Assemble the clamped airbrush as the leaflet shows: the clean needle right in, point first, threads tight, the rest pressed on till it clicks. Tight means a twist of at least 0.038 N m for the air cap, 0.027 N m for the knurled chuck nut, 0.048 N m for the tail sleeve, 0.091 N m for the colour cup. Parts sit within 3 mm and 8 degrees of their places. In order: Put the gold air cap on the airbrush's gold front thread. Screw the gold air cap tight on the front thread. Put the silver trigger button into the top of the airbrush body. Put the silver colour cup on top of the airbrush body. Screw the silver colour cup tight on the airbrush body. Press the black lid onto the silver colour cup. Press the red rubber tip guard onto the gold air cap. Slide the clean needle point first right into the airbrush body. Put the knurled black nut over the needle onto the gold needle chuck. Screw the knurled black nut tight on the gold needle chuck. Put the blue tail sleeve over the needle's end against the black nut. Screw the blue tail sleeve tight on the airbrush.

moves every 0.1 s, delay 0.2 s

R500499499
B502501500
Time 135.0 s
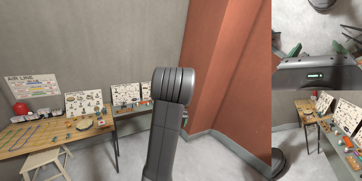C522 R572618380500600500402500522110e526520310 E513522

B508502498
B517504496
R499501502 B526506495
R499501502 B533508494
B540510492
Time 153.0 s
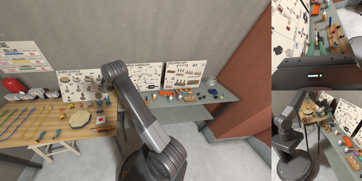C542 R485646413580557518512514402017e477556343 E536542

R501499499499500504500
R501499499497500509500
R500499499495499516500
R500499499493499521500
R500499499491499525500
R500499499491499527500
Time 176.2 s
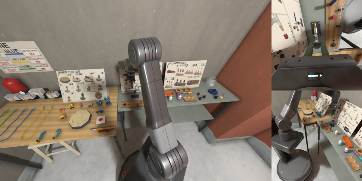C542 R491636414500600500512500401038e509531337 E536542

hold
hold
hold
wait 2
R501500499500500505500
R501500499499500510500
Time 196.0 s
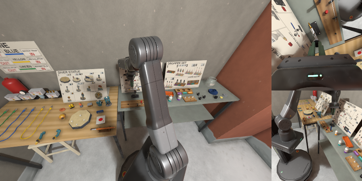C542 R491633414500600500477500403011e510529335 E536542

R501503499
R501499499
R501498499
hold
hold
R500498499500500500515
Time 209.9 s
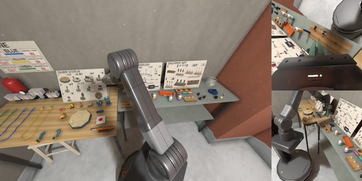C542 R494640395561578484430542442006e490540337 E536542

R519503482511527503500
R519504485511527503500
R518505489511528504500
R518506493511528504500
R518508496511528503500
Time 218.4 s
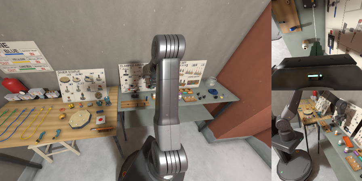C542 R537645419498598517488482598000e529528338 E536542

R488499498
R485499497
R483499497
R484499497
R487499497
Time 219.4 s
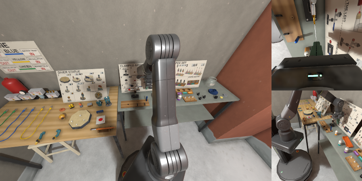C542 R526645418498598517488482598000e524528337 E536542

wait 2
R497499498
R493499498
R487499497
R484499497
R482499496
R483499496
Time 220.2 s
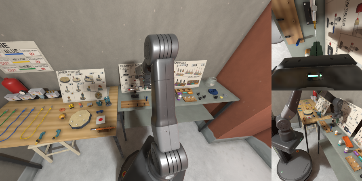C542 R521645417498598517488482598000e522528337 E536542

R486499497
R490499497
R494499498
R497499498
hold
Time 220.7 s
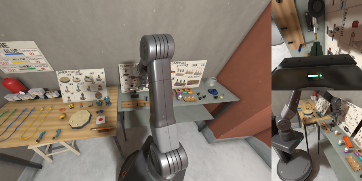C542 R514645417498598518489482598000e519528336 E536542

hold
R498499498500499501514
R498499498500499501510
hold
R500498499500500500500
hold
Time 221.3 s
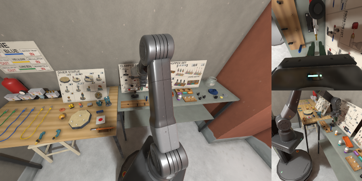C542 R514645416497598518488482598014e519528336 E536542

hold
hold
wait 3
R500496499
R500493498
R497489496500499498500
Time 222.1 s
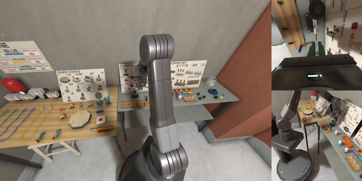C542 R514645416498598517488482598010e519527335 E536542

R494488493501498495504
R487490486501497490500
R481494480501496485500
R475501474501494480500
R471508471502493477500
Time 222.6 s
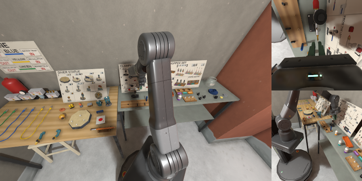C542 R509640412508598518483483597010e514525329 E536542

R470514470502492477500
R472518471502492478500
R474522472501493479500
R475525474501494481500
R479524478501495483500
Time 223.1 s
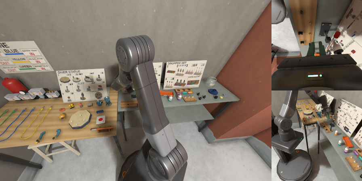C542 R494647397544586526464491593014e494530327 E536542

R483520482501496486500
R489514488501497491500
R494509493500498496500
R498504497500499499500
R500501499500500500500
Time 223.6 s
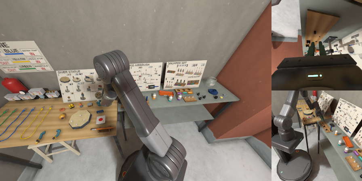C542 R485657387563571532455499589014e478541327 E536542

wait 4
R501499500
hold
hold
R501500500
hold
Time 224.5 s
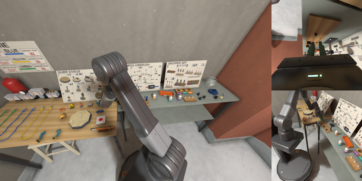C542 R484658387563571532455500589014e478541327 E536542

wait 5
R501502500
R501505499
R501509499
R501511499
R501512499
R501511500
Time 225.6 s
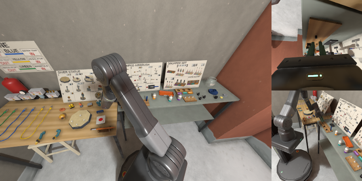C542 R484662387563571532455500589014e476543329 E536542

R501507500
R501503500500499500500
R500501499
hold
hold
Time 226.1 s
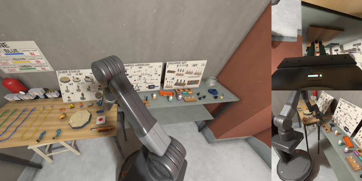C542 R484666387563571533454500589014e475546330 E536542

R501500500500500500494
hold
R501499500500500500494
hold
R501499499500501500497
R501500499
R501500500500500500500
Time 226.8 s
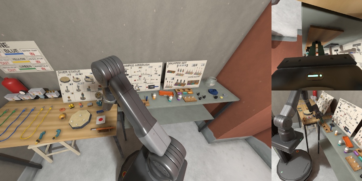C542 R484665387563571532455500589008e475546330 E536542

R501500500500499500497
hold
R501499499500500500497
hold
hold
R500500500
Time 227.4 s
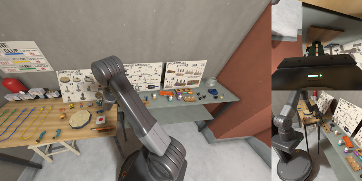C542 R484666387563571532454500589008e475546330 E536542

R500499500
R502497500499501501500
R504493500498502503500
R509487500495504506500
R514482500490506510500
R519477500486509514500
R522474500484512516500
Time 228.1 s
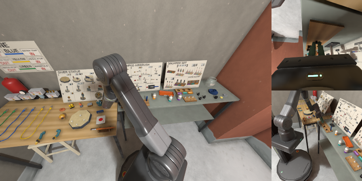C542 R487662387560576525458503591008e482540330 E536542

R525473500482513518500
R525473501482512519500
R525474503483512520500
R524477505485511520500
R524483510490509521500
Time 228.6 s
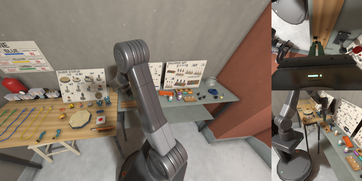C542 R499648387532594487474522594008e504529332 E536542

R523490515496507523500
R521497521503506525500
R520502527508505526500
R520504529511504526500
R519505530512504526500
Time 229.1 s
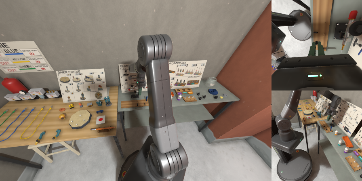C542 R511642396486596477477520595008e523528337 E536542

R519506529512505526500
R518505529512504526500
R513504524511503523500
R507503519509503518500
R500502511506502512500
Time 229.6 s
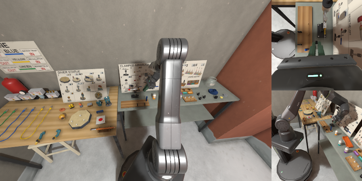C542 R521645413441580498482489598008e541535347 E536542

R495501505503501507500
R494500501501501503500
R495499499
R497499498
hold
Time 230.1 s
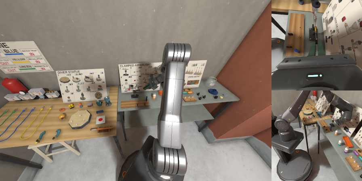C542 R520646418428569506488479597008e544538350 E536542

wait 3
R500499498
hold
R500498498
hold
R500499498
hold
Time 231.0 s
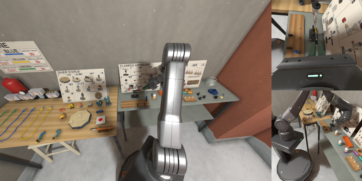C542 R519646417428570506488479597008e544538350 E536542

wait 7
R500499499
R499499499
R497499499
R496499498
R494499498501500501500
R491499498
R489499498500500500500
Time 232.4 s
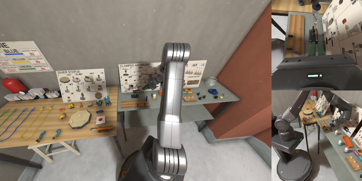C542 R517646417428569506488479597008e543538350 E536542

R488499497
R490499497
R492499498
R494499499
R496499499
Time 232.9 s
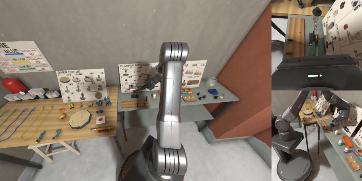C542 R511646417428569506488479597008e540537349 E536542

hold
hold
R498499499500500501507
hold
hold
hold
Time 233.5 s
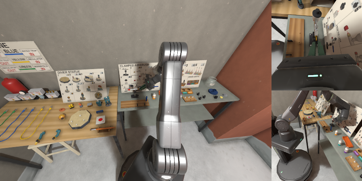C542 R511646416428569506488479597008e539537349 E536542

hold
hold
hold
R501499498502501495500
R500499498503503490500
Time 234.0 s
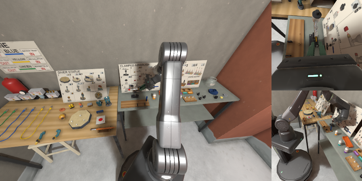C542 R510646416428569506488479597015e540537350 E536542

R499499498505505484500
R499499499506506478500
R500498498507507474500
R500498498508508472500
R500498499508508473500
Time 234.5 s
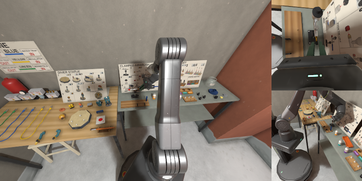C542 R510646416450585517489475596015e530528339 E536542

R500498500508508475500
R500498500507506481500
R499498499505504488500
R501500494502502494500
R501503491
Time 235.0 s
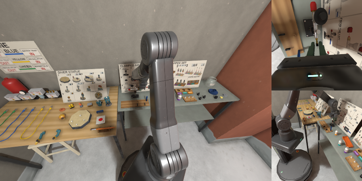C542 R510645416492594533489466593015e518525331 E536542

R501508495500500499500
R501515498
R501519500
R501519500
R501518499
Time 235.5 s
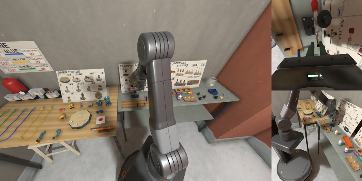C542 R510649416496593535488464593018e517527333 E536542

R501516500
R501509506499500500507
R500499511
R500490508
R500486500
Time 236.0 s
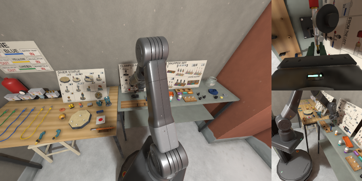C542 R510655420496594534488465593015e516531339 E536542

R500481497
R500481497
R500481497
R500483496
R501491490
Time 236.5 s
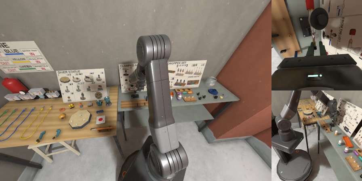C542 R510648419496594534488466593017e517527334 E536542

R502501486
R502509490
R501514498
R501518500
R501518500
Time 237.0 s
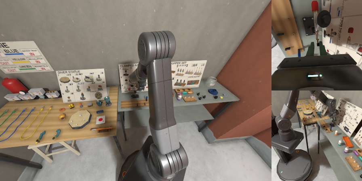C542 R510647416496593536488464593018e517526332 E536542

R501518499
R501517501
R500509506499500500507
R500499511499500500500
R500490507
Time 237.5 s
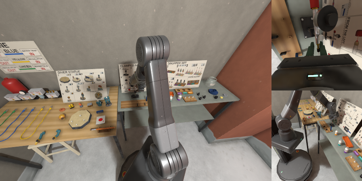C542 R510655419496594535488465593016e516530338 E536542

R500486500
R500481497
R500481497
R500481497
R500483497
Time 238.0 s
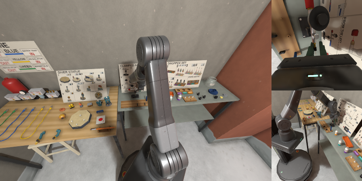C542 R510650420496594534488466593017e517528335 E536542

R500490495
R501497494501500500483
R501500495
hold
hold
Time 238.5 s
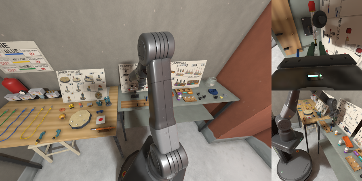C542 R510646417496594534488466593015e518525332 E536542

hold
hold
hold
R501500498497500500500
R501500498492500499500
R501500498486501498500
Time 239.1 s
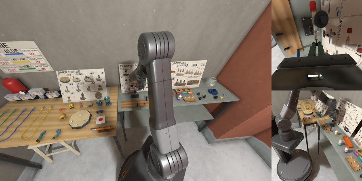C542 R510646417496594534488466593008e518525332 E536542

R501500498482501498500
R501500497481500498500
R501500497481500498500
R501500498485500498500
R501500498490500499500
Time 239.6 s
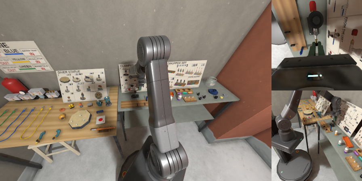C542 R510646416500600505488495599008e516532341 E536542

hold
hold
hold
R501500498499500500514
R501500498499500500507
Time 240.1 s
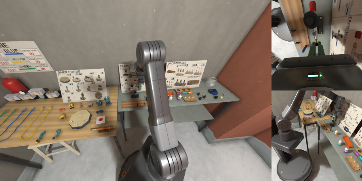C542 R510646416501600492488508599008e516535344 E536542

hold
hold
hold
hold
hold
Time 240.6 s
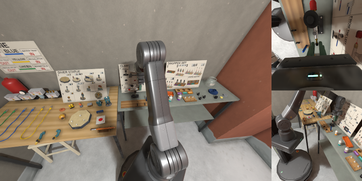C542 R510646416501600491488509599015e516535344 E536542

hold
R500496499
R500492499501500499506
R502487497501500496500
R506483494502500493500
R510479490503499488500
R514478486504499482500
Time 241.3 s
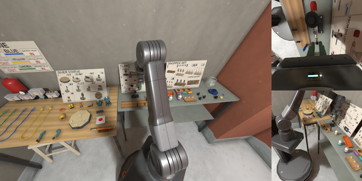C542 R511642415505600492488508599015e516532341 E536542

R518486481505499477500
R521497478505499474500
R521511479505499474500
R519522480506499475500
R517527483505499478500
